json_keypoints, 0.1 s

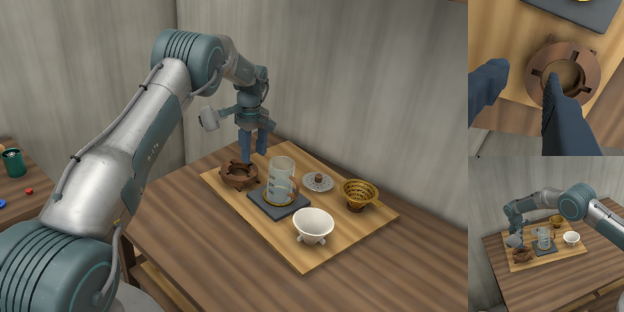R 688 302 79, -1 -1 -100, -100 9 1, 45. Base. Camera -36 -382 757, 58 59 -56, 72 -69 2
{"arm": {"points": [689.0, 303.0, 199.4, 720.4, 299.4, 79.2, 655.7, 305.2, 79.7]}, "base": [0.0, 0.0, 0.000]}

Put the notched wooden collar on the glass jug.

{"arm": {"points": [688.1, 303.3, 195.1, 719.9, 299.8, 75.0, 655.3, 305.7, 75.3]}, "base": [0.0, 0.1, 0.000]}
